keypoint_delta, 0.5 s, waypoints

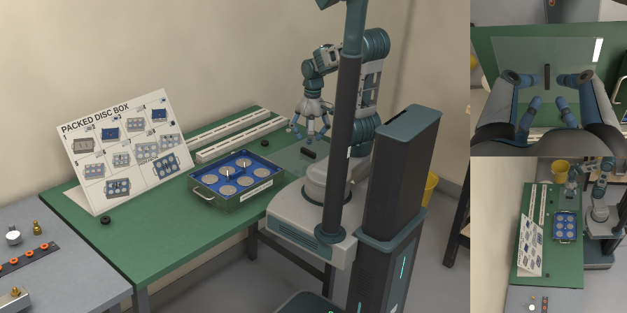R 273 933 1726, 0 100 -1, -100 0 7, 47, tips 0 -33 158, 33 0 158, 0 33 157, -33 0 158. Base. Camera 1022, 0 51 86, 100 0 0

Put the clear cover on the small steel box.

R501526501506499501498501503t500500500i500500501m500500500r500500501 B500500500
